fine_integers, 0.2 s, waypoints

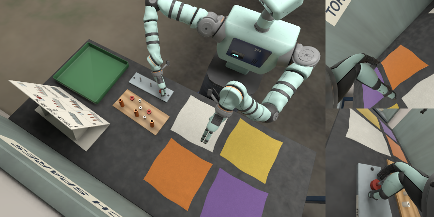R 349 -346 30, 0 0 -100, 71 71 0, 46, tips 12 10 105, 17 69 105, 4 69 106. L 552 -19 267, 0 0 -100, -100 0 0, 81, tips 13 10 103, 18 -89 104, 3 -89 105. Base. Camera 874 -79 1028, -38 -19 -91, -47 88 2
34883,-34557,3013,-12003,-29009,-13,4634,1223,1002,10486,1736,6889,10501,373,6904,10553,55164,-1902,26703,-22212,22215,41,8060,1274,1030,10332,1782,-8900,10427,347,-8949,10526,0,0,0

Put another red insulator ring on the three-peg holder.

34957,-34588,3944,-12004,-29009,-11,4654,1217,1015,10488,1733,6908,10491,328,6826,10547,55151,-1914,26709,-22214,22215,20,8060,1274,1030,10332,1782,-8900,10427,347,-8949,10526,0,0,0
